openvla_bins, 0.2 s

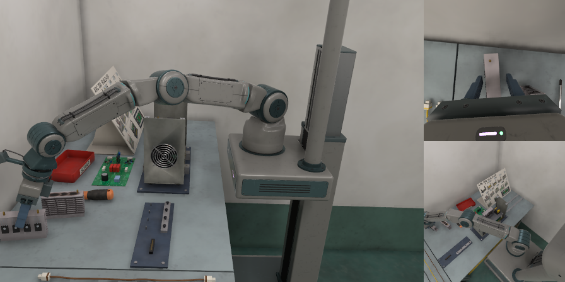R -486 193 990, -39 88 28, -22 -38 90, 53. Base. Camera 639, 6 -92 -38

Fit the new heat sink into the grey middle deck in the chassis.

128 129 127 128 128 128 104 128 128 128
